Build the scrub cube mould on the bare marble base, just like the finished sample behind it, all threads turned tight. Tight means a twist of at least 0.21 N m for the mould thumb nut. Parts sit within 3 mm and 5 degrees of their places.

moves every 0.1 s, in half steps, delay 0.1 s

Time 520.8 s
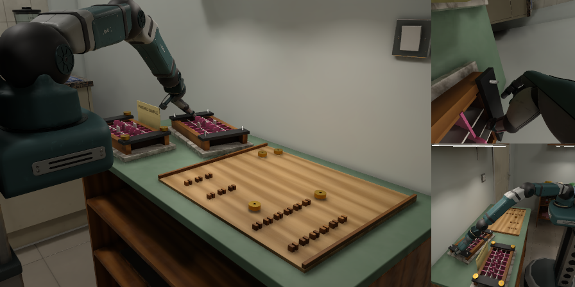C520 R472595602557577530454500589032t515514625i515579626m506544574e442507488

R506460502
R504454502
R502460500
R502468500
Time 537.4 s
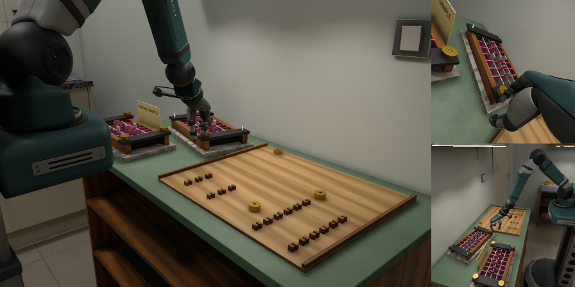C520 R483592526500600500547500588017t515522624i516565624m507543574e452462461

R487502551498492500500i500509502
R508502541i499510502
R525500518500504500500i499504500
R533500490502508500500i500499500
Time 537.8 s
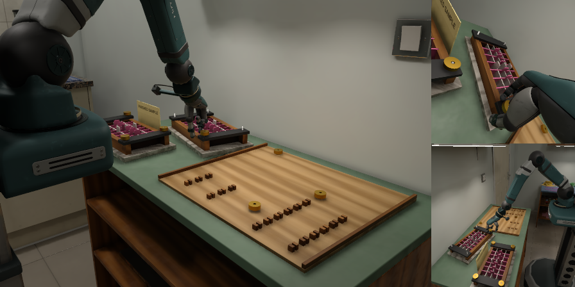C520 R483592533500600499545500589022t515522624i515574626m507543574e452465464

R534498470502510500500
R529500456500510500500
R513500449i500494499
R495500456i500490498
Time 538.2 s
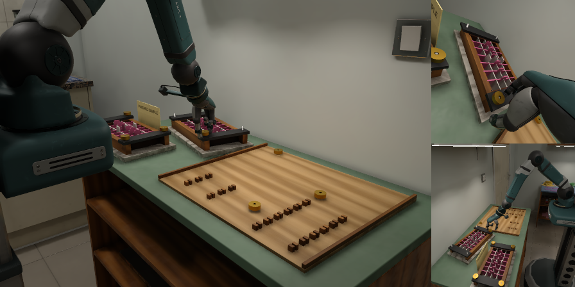C520 R489592528500600500550500587025t515522624i515580626m507543574e455464462

R473500480500496500500i501490498
R463502508500492500500i500494499
R464502530498490500500i500500501
R471502546498490500500
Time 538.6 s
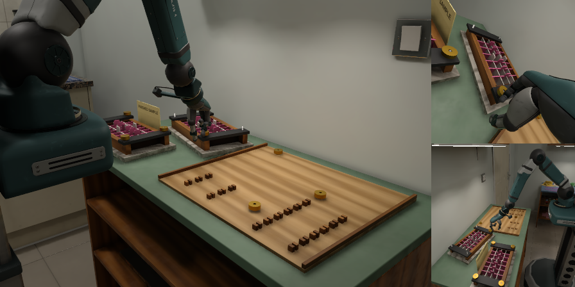C520 R483592526500600500547500588017t515522624i515564624m507543574e452463461

R487502551i500508502
R508502541i500509501
R525500516500504500500i500505500
R533500490500508500500i500501500
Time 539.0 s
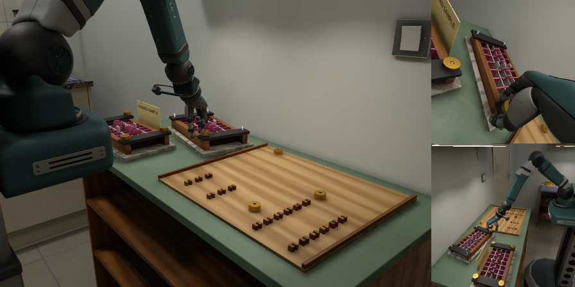C520 R483592533500600500545500589021t515522624i516573625m507543574e452465464

R534500470500510500500
R527500456500510500500i499498500
R511500449i499494499
R493502455i500490499
